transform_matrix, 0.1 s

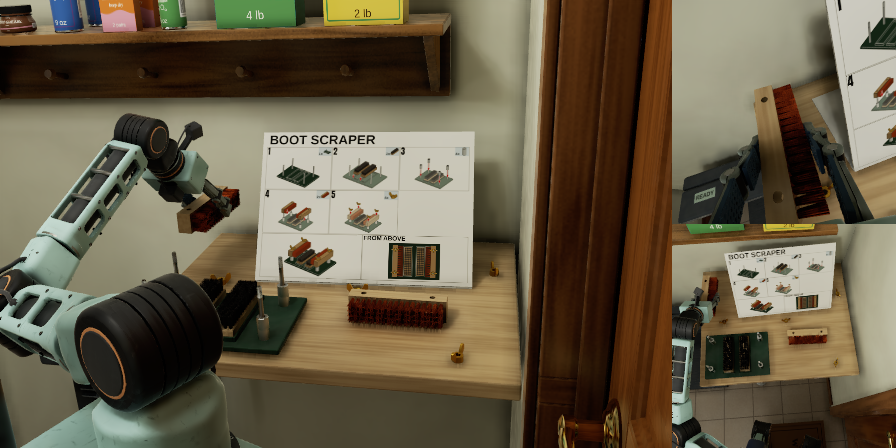R 603 457 962, 70 21 -68, 27 -96 -2, 55. Base. Camera -380 -496 1414, 78 52 -35, 54 -84 -5
matrix: 0.662 0.269 0.699 0.603 0.171 -0.963 0.209 0.457 0.730 -0.019 -0.683 0.962; gripper: 0.055
base: 0.000 0.000 0.000

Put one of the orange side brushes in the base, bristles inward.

matrix: 0.663 0.286 0.692 0.552 0.190 -0.958 0.214 0.431 0.724 -0.011 -0.690 0.983; gripper: 0.042
